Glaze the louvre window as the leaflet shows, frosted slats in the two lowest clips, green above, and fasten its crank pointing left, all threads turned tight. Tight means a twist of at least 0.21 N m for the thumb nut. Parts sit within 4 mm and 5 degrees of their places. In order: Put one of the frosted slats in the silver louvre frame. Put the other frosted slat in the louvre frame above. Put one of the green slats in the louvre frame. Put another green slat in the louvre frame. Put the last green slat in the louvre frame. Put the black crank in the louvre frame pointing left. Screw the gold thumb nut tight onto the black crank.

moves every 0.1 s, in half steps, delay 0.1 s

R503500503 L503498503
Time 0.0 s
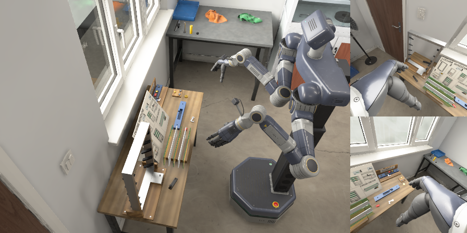C548 R557779592468593484465504594096t515488623i521606624m504606625r487607622l472604602e632756520 L544766468471580552574484565096t515512623i521394624m504394625r487393622l472396602e631759414

R503498503
R500494506500500503500
R496486508500502506500
R493478514498504507500e484504506
R490470519496504511500e477508509
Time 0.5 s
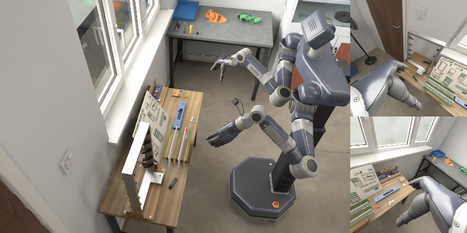C548 R556777593465592484466503594096t515488623i521606624m504606625r487607622l472604602e630756521 L544766468471580552574484565096t515512623i521394624m504394625r487393622l472396602e631759414

R487462524497506515500e473508512
R485452529499506517500e469510516
R483444533498506520500e463512518
R483436535499508524500e460512524
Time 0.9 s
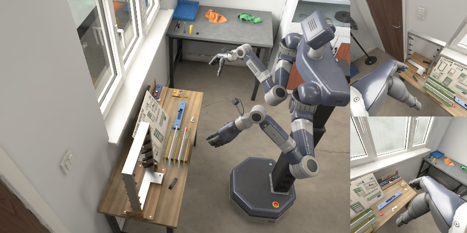C548 R552767598454588485470501595096t515488623i521606624m504606625r487607622l472604602e623758525 L544766468471580552574484565096t515512623i521394624m504394625r487393622l472396602e631759414

R485428539501508526500e456514529
R487420540504506526500e450514537
R490414540506504529500e448516541
R494408539507504530500e448516547
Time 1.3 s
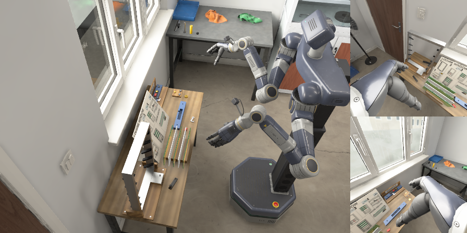C548 R548750607437577489475493597096t515488623i521606624m504606625r487607622l472604602e612761533 L544766468471580552574484565096t515512623i521394624m504394625r487393622l472396602e631759414

R498404535509504529500e447516552
R503402531512502529500e447516561
R506402526516498528500e447518568
R511404519520496527500e451518575
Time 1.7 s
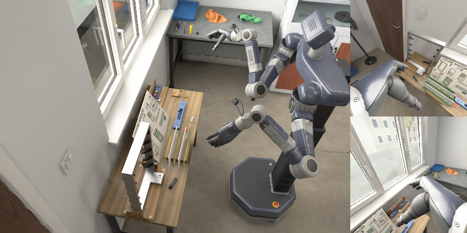C548 R546728614422562497480480596096t515488623i521606624m504606625r487607622l472604602e600764546 L544766468471580552574484565096t515512623i521394624m504394625r487393622l472396602e631759414

R513410510524496522500e457518579
R514418501527496519500e462518585
R514428491529494515500e467518591
R511442483532490510500e472516597
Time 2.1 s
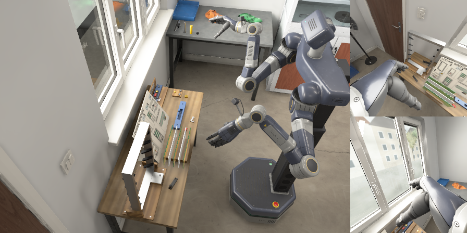C548 R548708615413549505482458589096t515488623i521606624m504606625r487607622l472604602e592768565 L544766468471580552574484565096t515512623i521394624m504394625r487393622l472396602e631759414

R508454472535488504500e478514597
R503470463536488499500e486512598
R497484456535486494500e493508597
R494500453538486489500e500504597
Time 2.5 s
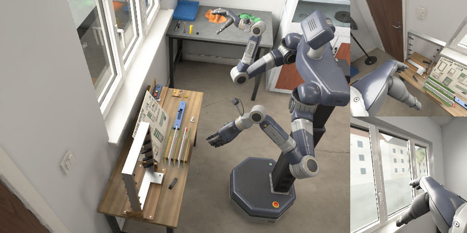C548 R549700608412546511476436573096t515488623i521606624m504606625r487607622l472604602e588770587 L544766468471580552574484565096t515512623i521394624m504394625r487393622l472396602e631759414

R491516455540484485500e506500600
R484522459540480482500e511494606
R476520465535476483500e515482605
R474518469528472484500e519476599
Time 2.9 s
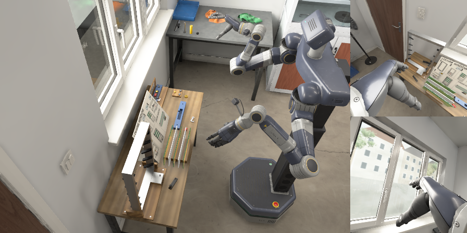C548 R545703598417553515459422547096t515488623i521606624m504606625r487607622l472604602e591768610 L544766468471580552574484565096t515512623i521394624m504394625r487393622l472396602e631759414

R477520473521470485500e524472590
R482524479514470483500e529472583
R487532485512472480500e535472578
R491540489509474477500e538472573
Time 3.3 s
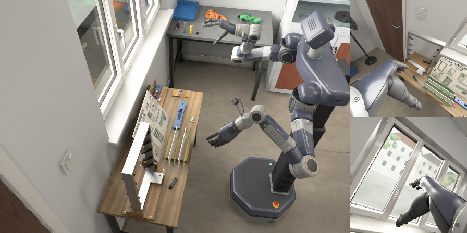C548 R540710592422563507440423524096t515488623i521606624m504606625r487607622l472604602e597762629 L544766468471580552574484565096t515512623i521394624m504394625r487393622l472396602e631759414

R496548495505478475500e541474567
R501552502501480473500e546474566
R507554505498482473500e549474561
R513554510495486473500e550476552 L503498500
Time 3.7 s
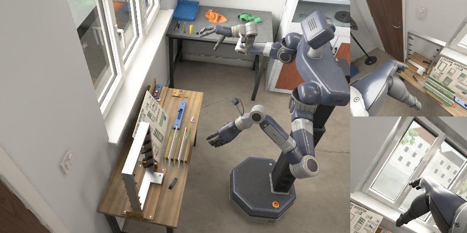C548 R539723591437577499423437510096t515488623i521606624m504606625r487607622l472604602e607756643 L544766468471580552574484565096t515512623i521394624m504394625r487393622l472396602e631759414

R516554513494490471500e547480547
R520552514492492472500e546478539
R521548516491494474500e545480535
R521542516489496475500e544478531
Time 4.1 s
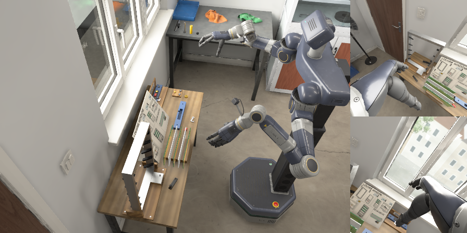C548 R543735594455589490411455507096t515488623i521606624m504606625r487607622l472604602e618751653 L544766468471580552574484565096t515512623i521394624m504394625r487393622l472396602e631759414

R523536515489498478500e539480525
R523532515489500481500e535486520
R522528513490500482500e530490517
R519522510490500485500e527490514
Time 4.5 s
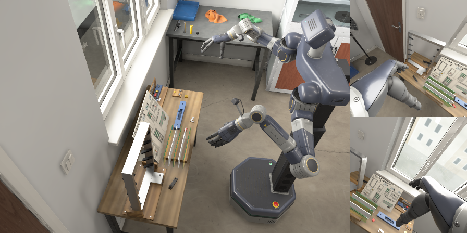C548 R548744596470594482405472509096t515488623i521606624m504606625r487607622l472604602e626748657 L544766468471580552574484565096t515512623i521394624m504394625r487393622l472396602e631759414

R515516508492500488500e523488512
R514512507495502491500e512492505
R511508504495502494500e508498504
R507502502497500497500e504498502
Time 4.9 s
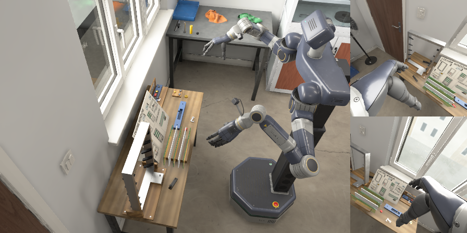C548 R551748598478595477403480511096t515488623i521606624m504606625r487607622l472604602e630746659 L544766468471580552574484565096t515512623i521394624m504394625r487393622l472396602e631759414

Re500498500
hold
R503500500
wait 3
R503498500
R506498500
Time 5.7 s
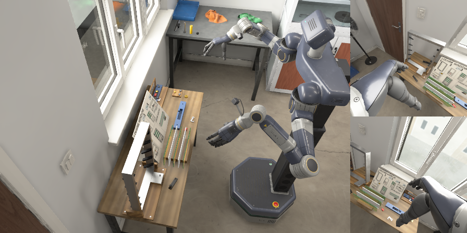C548 R551748598479595476402481511096t515488623i521606624m504606625r487607622l472604602e631746659 L544766468471580552574484565096t515512623i521394624m504394625r487393622l472396602e631759414

hold
R503498500
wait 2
B502503499
B507510498
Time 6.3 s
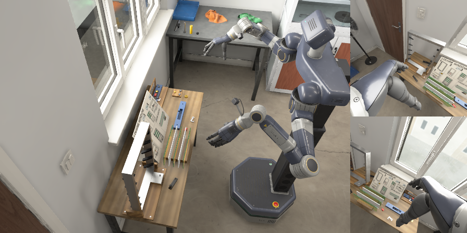C548 R552748598479595476402481511096t515488623i521606624m504606625r487607622l472604602e630746659 L544766468471580552574484565096t515512623i521394624m504394625r487393622l472396602e631759414

B513520496
B520529495
B526537493
B530544492
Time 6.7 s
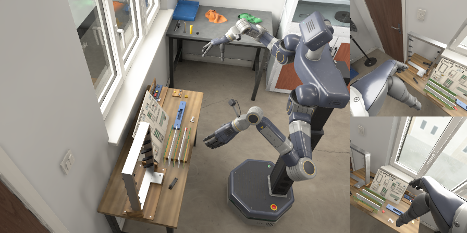C548 R545748591479595476403481513096t515488623i521606624m504606625r487607622l472604602e622746649 L536766462472581552575485564096t515512623i521394624m504394625r487393622l472396602e619759403

B533549491
B535551490
B536552489
B535551490
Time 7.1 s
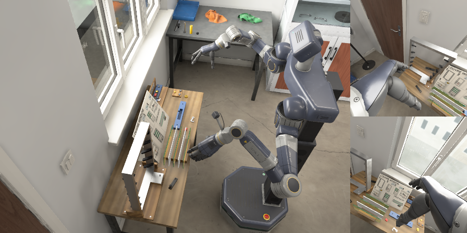C548 R528748574478595478403481515096t515488623i521606624m504606625r487607622l472604602e608746629 L515766445474580553577484562096t515512623i521394624m504394625r487393622l472396602e597759384

B533547491
B530542492
B525537493
B519529494
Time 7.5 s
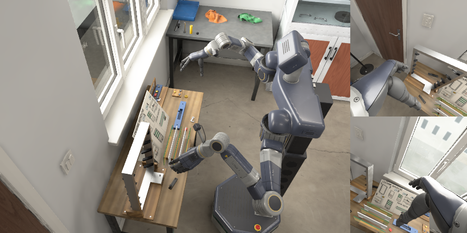C548 R512748559478595478403482518096t515488623i521606624m504606625r487607622l472604602e595746614 L496767430475580554579484560096t515512623i521394624m504394625r487393622l472396602e578759369

B513519496
B507510498
hold
hold
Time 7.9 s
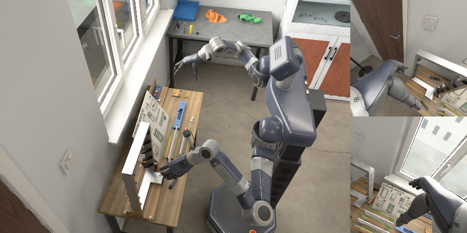C548 R507748554477595479404481519096t515488623i521606624m504606625r487607622l472604602e592746609 L489766425476580554579484559096t515512623i521394624m504394625r487393622l472396602e572759364

hold
hold
hold
hold
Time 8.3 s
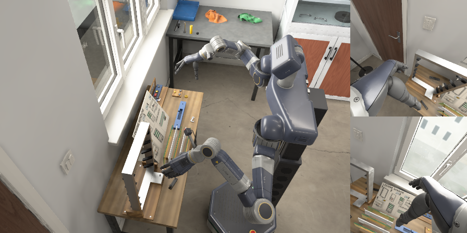C548 R508748555477595478404481519096t515488623i521606624m504606625r487607622l472604602e591746609 L490766426476580554579484559096t515512623i521394624m504394625r487393622l472396602e572759365

R503502500 L503502500
R507508502e500510500 L506508500e498510501
R507516502e497518500 L506514500e497518500
R503522500e497524500 L504522502e497524500
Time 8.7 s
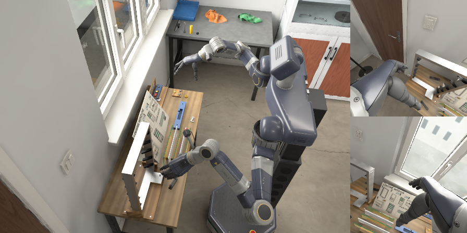C548 R508750554477595478404481519096t515488623i521606624m504606625r487607622l472604602e591748609 L490768426476580554579484559096t515512623i521394624m504394625r487393622l472396602e572761364

R500528500e497530500 L501528502e497528500
R500536500e499536498 L500536500e497536500
R503542500e500542500 L502540499e498542501
R503546500e500546500 L503544500e501546502
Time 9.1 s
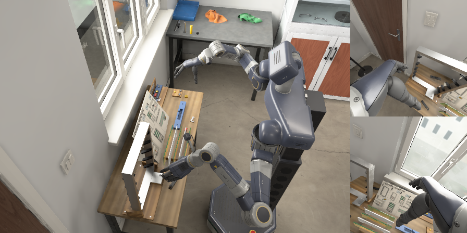C548 R508757554477595478404481519096t515488623i521606624m504606625r487607622l472604602e592756609 L489775426476580554579484559096t515512623i521394624m504394625r487393622l472396602e572769365

R503548500e502548499 L503548500e503546503
R503540500e500540500 L503540500e501540502
R503534500e500534500 L503534500e497534500
R503538500e500538500 L503538500e497538500
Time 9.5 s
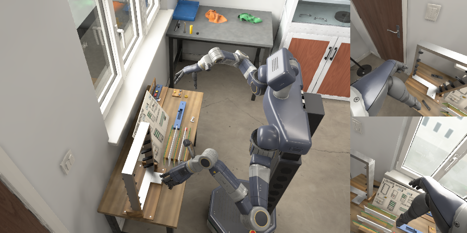C548 R508767554477595478404481519096t515488623i521606624m504606625r487607622l472604602e592766609 L489785426476580554579484559096t515512623i521394624m504394625r487393622l472396602e573778365

R503540500e499542498 L503540500e498540501
R503532500e497536500 L503532500e497534500
R504532499e497534500 L503534500e497534500
R504538499e499538498 L503538500e498540501
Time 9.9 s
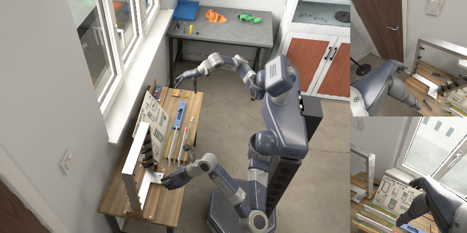C548 R508775555477595478404481519096t515488623i521606624m504606625r487607622l472604602e592774609 L489794426476580554579484559096t515512623i521394624m504394625r487393622l472396602e573787365

R503536500e499536498 L503534500e498538501
R502534499e497534500 L502532499e499534498
R503534500e497536500 L502534499e497536500
R503536500e497538500 L503536500e497538500
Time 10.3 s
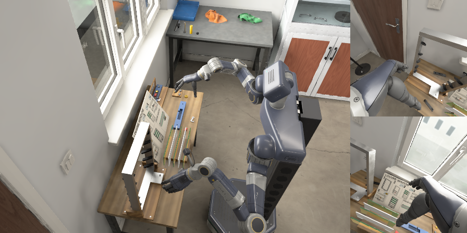C548 R508784554477595478404481519096t515488623i521606624m504606625r487607622l472604602e592783609 L489802426476580554579484559096t515512623i521394624m504394625r487393622l472396602e573795365

R501540502e500540500 L503540500e500540500
R503540500e500540500 L503540500e500540500
R503538500e499538498 L503538500e497538500
R503540500e497542500 L503540500e497540500
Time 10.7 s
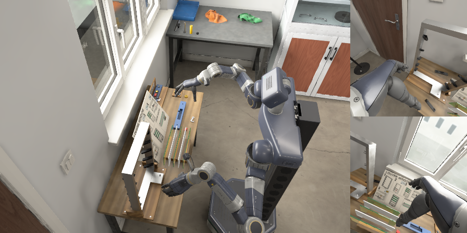C548 R508793554477595478404481519096t515488623i521606624m504606625r487607622l472604602e592791609 L489811426476580554579484559096t515512623i521394624m504394625r487393622l472396602e573804365

R502540499e497542500 L503540500e497542500
R502540499e497542500 L503540500e497542500
R503542500e500544500 L502542499e498544501
R503540500e500542500 L500540500e498542501
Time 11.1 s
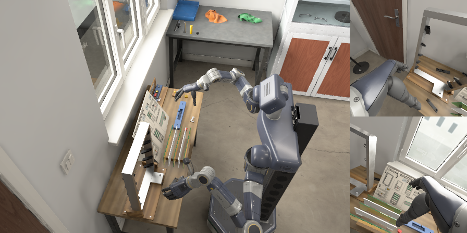C548 R508802554477595478404481519096t515488623i521606624m504606625r487607622l472604602e592801609 L490820426476580554579484559096t515512623i521394624m504394625r487393622l472396602e573814365

R503538500e500538500 L501538502e498538501
R503536500e500538500 L503536500e500536500
R501536502e499538498 L503536500e500536500
R503532500e497534500 L503532500e497532500
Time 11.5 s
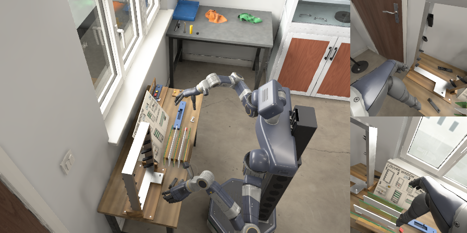C548 R508811554477595478404481519096t515488623i521606624m504606625r487607622l472604602e592810609 L489829426476580554579484559096t515512623i521394624m504394625r487393622l472396602e573822365

R502534499e497534500 L503534500e497536500
R502538499e500538500 L502538499e497540500
R503540500e500540500 L502538499e497540500
R503540500e500542500 L503540500e497540500
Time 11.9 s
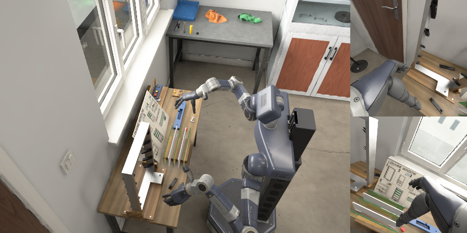C548 R508819554477595478404481519096t515488623i521606624m504606625r487607622l472604602e592818609 L489837426476580554579484559096t515512623i521394624m504394625r487393622l472396602e573831365

R501542502e499546498 L503544500e498544501
R501542502e499544498 L501542502e498544501
R503540500e500540500 L501538502e498540501
R503536500e500536500 L503534500e497536500
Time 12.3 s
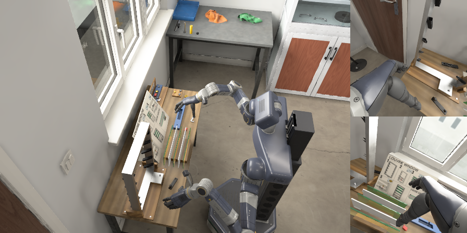C548 R508829554477595478404481519096t515488623i521606624m504606625r487607622l472604602e592827609 L489847426476580554579484559096t515512623i521394624m504394625r487393622l472396602e573840365

R503536500e497538500 L502536499e499538498
R502538499e497540500 L502538499e497540500
R502536499e497538500 L503536500e497538500
R503530500e497534500 L503530500e496532498
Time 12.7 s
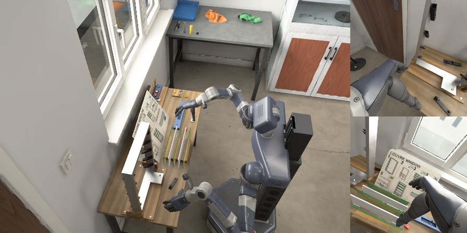C548 R508837554477595478404481519096t515488623i521606624m504606625r487607622l472604602e592836609 L490855426476580554579484559096t515512623i521394624m504394625r487393622l472396602e573849365

R503522500e497526500 L501524502e496526498
R501516502e497518500 L500516500e497518500
R501510502 L502510499e498512501
R503506500
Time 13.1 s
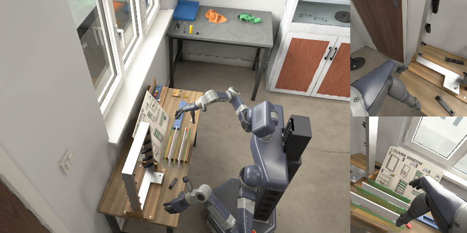C548 R508842554477595478404481519096t515488623i521606624m504606625r487607622l472604602e591840609 L489860426476580554579484559096t515512623i521394624m504394625r487393622l472396602e572853365

hold
hold
hold
R504500499t500508501i500492501m500492500r500492500l500494503 L507494530495508504500t500492501i500508501m500508500r500509500l500506503
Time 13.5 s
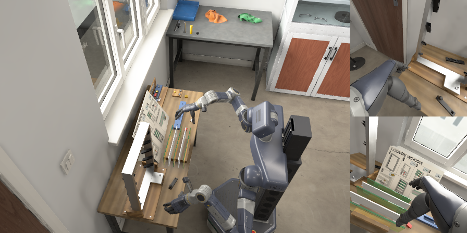C548 R508842554477595478404481519096t515488623i521606624m504606625r487607622l472604602e591841609 L490861426476580554579484559096t515512623i521394624m504394625r487393622l472396602e572853365

R510502499t500512501i500488501m500488500r500488500l500491505 L513488565491518505500t500489501i500512501m500512500r500512500l500509505
R513506500t500512501i500487501m500488500r500488500 L518480592487524506500t500488501i500513501m500512500r500512500e435464510
R514508498t500512500i500489500m500488500r500488500l501494503 L519476609484530509500t500488500i500511500m500512500r500512500l501506503e417452520
R514514498t500512500i500489500m500488500r500488500l501491503 L520476617483532511500t500488500i500511500m500512500r500512500l501509503e410452529
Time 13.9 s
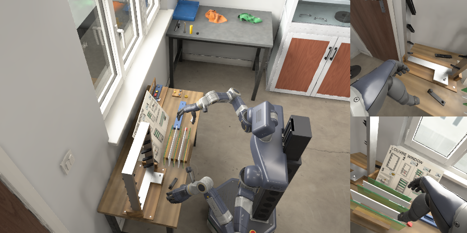C548 R510843554477595478404481519075t515502624i521590626m504592625r488592622l472595607e593842609 L493857445481584550589494545075t515498625i521410626m504408625r488408622l472405607e559846367

R511520501t500512500i500490500m500488500r500488500l501490502 L523476617483532511500t500488500i500510500m500512500r500512500l501510502e404448544
R506524500t500512500i500489500m500488500r500488500l500490501 L523476617482532510500t500488500i500511500m500512500r500512500l500511501e402444557
R498528501t500511500i500488500m500488500r500488500l500488500 L523476620483532511500t500489500i500512500m500512500r500512500l500512500e404440573
R494528502t500509500i500488500m500488500r500488500l500488500 L523476617485532510500t500491500i500512500m500512500r500512500l500512500e414446584
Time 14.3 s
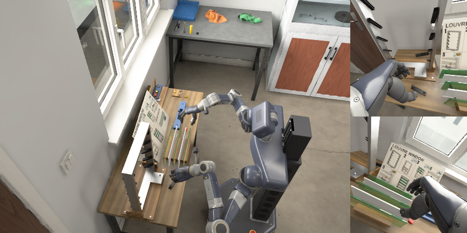C548 R511849554477595478404481519045t515517624i521576626m504576625r488577622l473581609e595846609 L498852471485589543597506522045t515483624i521424626m504424625r488424622l473419609e537833380

R494526502t500509500i500487500m500488500r500488500l500488500 L523476617485532510500t500491500i500513500m500512500r500512500l500512500e423448591
R493520501t500509500i500487500m500488500r500488500l500488500 L521478618483532511500t500491500i500513500m500512500r500512500l500512500e432448599
R493518501t500510500i500493500m500495500r500495500l500489500 L520482617483532511500t500490500i500507500m500505500r500505500l500511500e444454605
R494514500t500509500i500495500m500494500r500495500l500495500 L506502613485530510500t500491500i500505500m500505500r500505500l500505500e456474597
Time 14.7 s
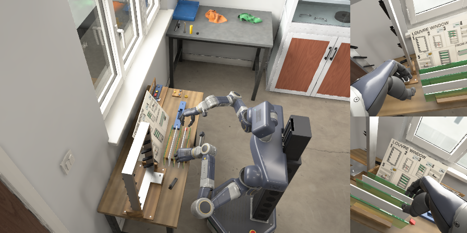C548 R509854555477595478404481519020t515528625i521561626m504563626r488563622l473566609e596849609 L503847497487593534599515496020t515472625i521439626m504437626r488437622l473435609e522821403

R496512501t501509498i500493498m500496499l500497500 L493524603486528509500t501491498i500507498m500504499l500503500e467496585
R496508498t500502500i500499500m500497500 L482540568491518505500t500498500i500501500m500503500e480514554
R497506500t501509497i500495498m500497499 L476544531497508503500t501491497i500505498m500503499e491522521
Rt502519493i499491497m500495498l500499500 L485530507t502481493i499509497m500505498e497516500
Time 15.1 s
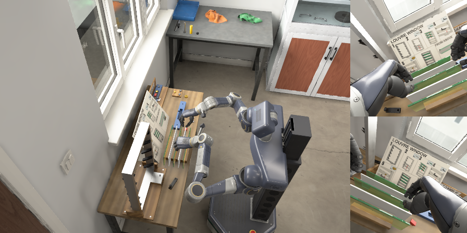C548 R508856555477595478404481519008t516535624i521557625m504559625r488560622l473563609e596851608 L499855513487595528596519480008t516465624i521443625m504441625r487440622l472438609e517822416

Rt499499501i500502500m500501500 Lt499501501i500498500m500499500e500506497
R503498497 Lm500498501
Lt499509503
Rt500496501
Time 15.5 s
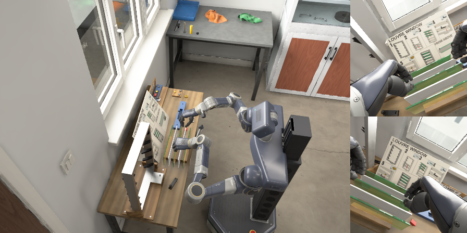C548 R508856555477595478404481519009t515536624i521559625m504560625r488560622l472562609e596851608 L499856513487595529596519480009t515465624i521441625m504441625r488440622l472438609e517823416

hold
R500498497
L503498497
hold
hold
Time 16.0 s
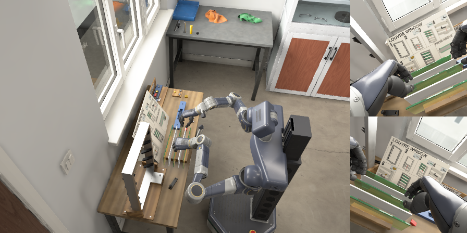C548 R507856555477595478404481519011t515534625i521559625m504560625r488560622l472562609e596851608 L499856513487595529596519480010t515466624i521441625m504441625r488440622l472438609e517823416

hold
R503520497 L500520497
R502544496 L502544496
R500556497 L502556496
R502558499500502503500e525540489 L500560497e499532496
